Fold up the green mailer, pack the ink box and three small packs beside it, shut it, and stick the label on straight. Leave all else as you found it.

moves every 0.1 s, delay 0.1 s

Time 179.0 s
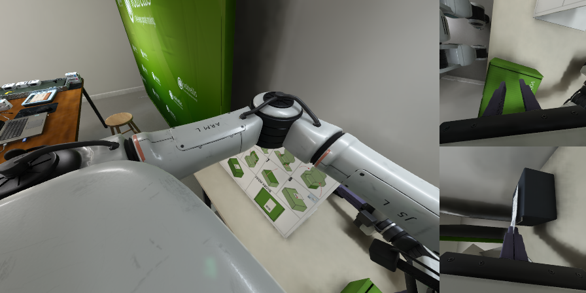C543 R607621337474516595504599484000e587586212 L572609246509599494559500580015e521536310 E548542

hold
hold
R500491500499500500500 L498498501497503497500
R499475499497500499500e517490483 L495495503491507493500
R498464498496500499500e524483477 L492493504487510490500
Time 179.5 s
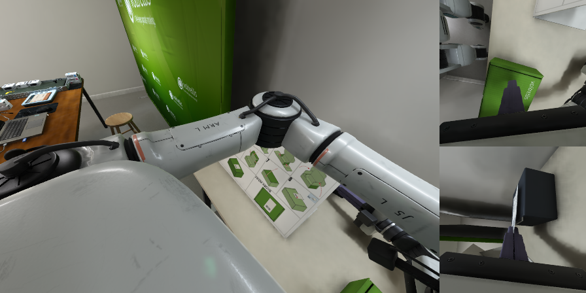C543 R606620337474517595504599484000e587586211 L572609247510599492561500579000e520536312 E548542

R497462496497500500500e524480479 L490492504486511488500
R496465484500501503500e518488470 L490491504486512488500
R494470465505502509500e509503454 L491491504486512488500
R492476450508503513500 L491491504485511489500
R491480443509503515500e488522438 L490491504485511489500
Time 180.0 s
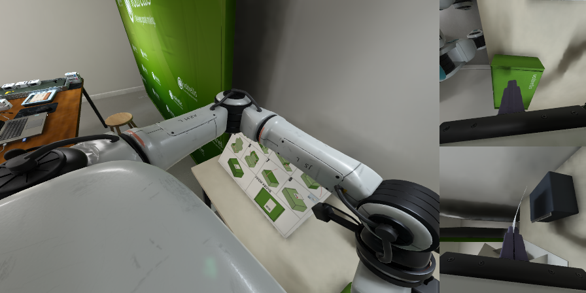C543 R605601329475517595499598482000e598580193 L567604249527589464576503564000e502544332 E548542

R490482440508503515500e480522438 L490491504486512489500
R490484439506503514500e475517439 L490491504486512488500
R491486438504503512500e472510441 L492492504489509491500
R491489438502502510500e471503442 L496496502495504496500
R491491438501502509500e470496443
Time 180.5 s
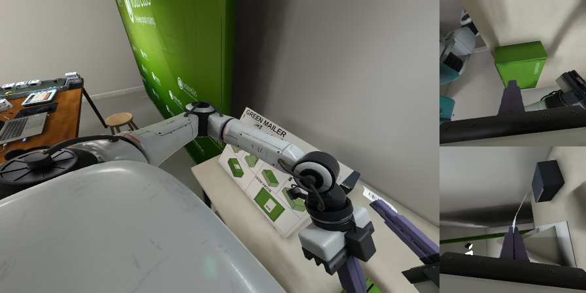C543 R599591296480501598473596494000e589587159 L562599251533570437588500547000e482556342 E548542

R490494437499502508500e468489444
R489496440497502507500e470479447
R489498446495501505500e473473453
R489499450495501503500e468478461
R489500450495501502500e457488466
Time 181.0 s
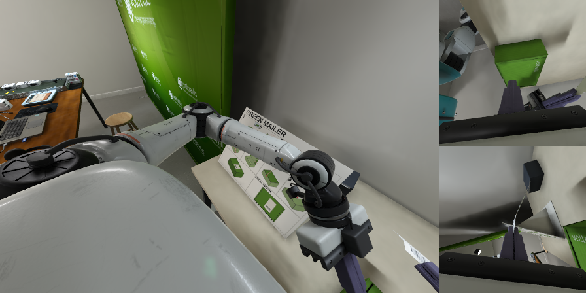C543 R593588261484505599459590489000e570575125 L562599251533569436589500546000e481556342 E548542

R489503448494501501500e448494471
R487506445492501499500e439498477
R485509441492501497500e427506486
R483515444495504495500e417516500
R482523452499507492500e416515510
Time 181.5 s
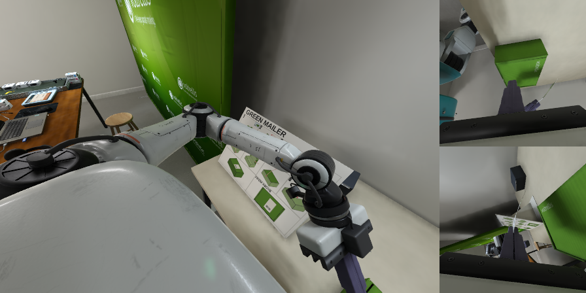C543 R585590232487518598460589479000e534576115 L562599251533569436589500546000e481556342 E548542

R485523465502507491500e433507513
R492514481
hold
hold
hold
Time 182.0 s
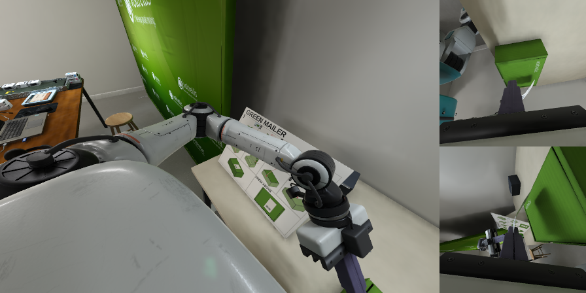C543 R580597220496517599467593483000e516578118 L562599251533570436589500546000e481556342 E548542

hold
hold
R500501499
R500501499
hold
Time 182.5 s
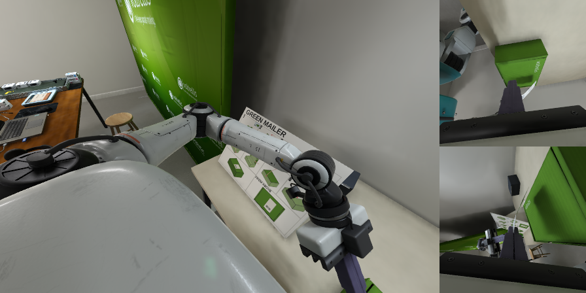C543 R580597220496517598467593483000e517578118 L562599251533570436589500546000e481556342 E548542

hold
R501508499500499500500e499510507 L514500490
R502517498e498517512 L528500479
R502520498500499500500e498514511 L534501474
R499519499e498508507 L533500475500499500500
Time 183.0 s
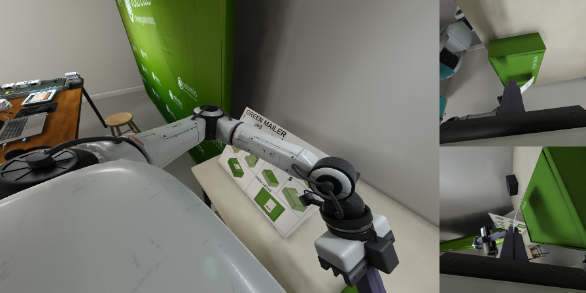C543 R580603219495517598467593483000e516583122 L571599244533570436589500546000e492556336 E548542

R496518499 L533499476
R495516498 L534500476
R494515497 L534500475
R494515496 L533500475500499499500
R495514497 L530503478
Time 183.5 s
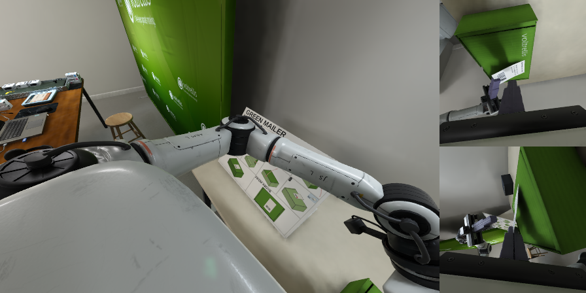C543 R578612218495517598467593483000e513585125 L590599230533570436588501547000e510556321 E548542

R496511498 L526508481
R497506499 L518519487
L510529494
L504534499
L501533500
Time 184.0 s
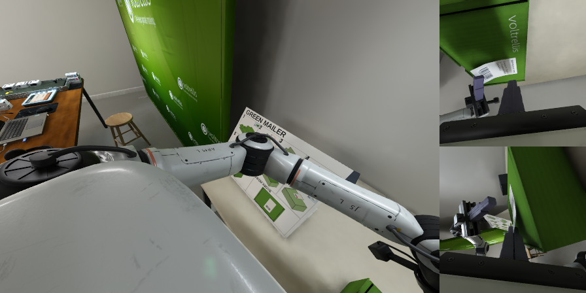C543 R576615218495517598467593482000e512585125 L598609224534570436588500547000e515560313 E548542

L500525500
L500516500
L499507500
hold
hold
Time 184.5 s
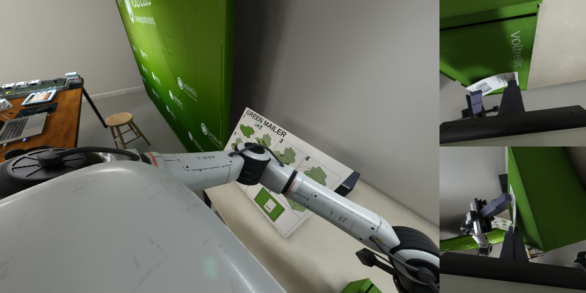C543 R576615218495517598467593482000e512585125 L598618224535569436588500547000e514566311 E548542

hold
R500500500500500500511
hold
hold
hold
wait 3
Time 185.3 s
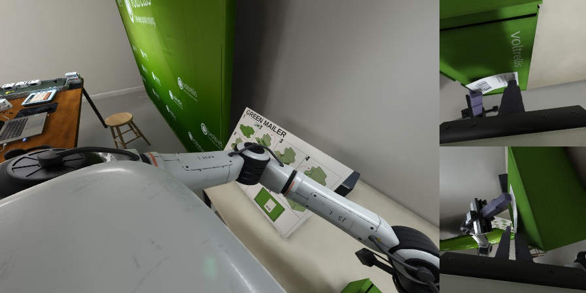C543 R576615218495517598467593482011e512585125 L598618224535569436588500547000e514566311 E548542

R501498500
R497497497
R489498493
R483498491 L499503501
R480496489e475494507 L498498501
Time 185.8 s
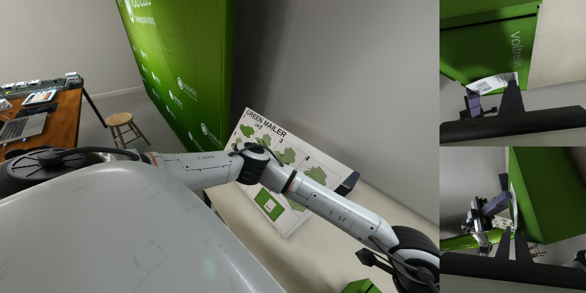C543 R574614216495517598467593482011e509584125 L598618224535569436588500547000e514566311 E548542

R479492489e470498515 L493496497
R478486489e469499519 L484496491
R482487491e476499516 L483501491
Re490500508 L490507495
R499499500 L497508498
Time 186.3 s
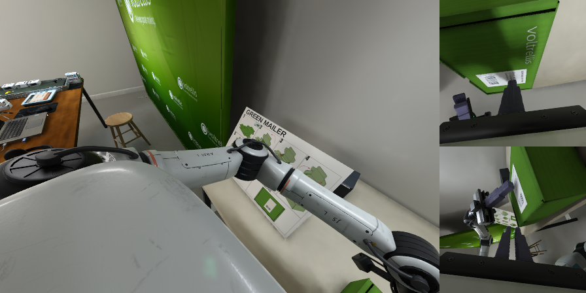C543 R563609210496517598467593482011e494581132 L593616221534569437588500547000e513565313 E548542

hold
R500500500 L498503501
L498498501
L493496497
L484496491
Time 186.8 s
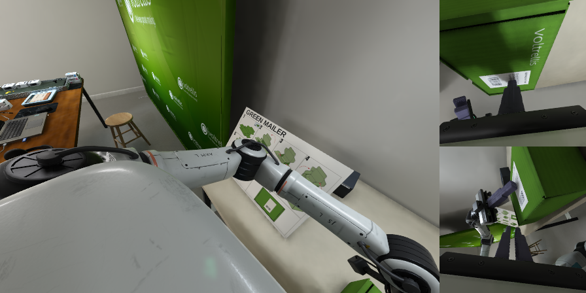C543 R563609210495517598467593482011e494581132 L591617221534569436588500547000e512566313 E548542

L483502491
L490507495
L497508498
hold
L499502501
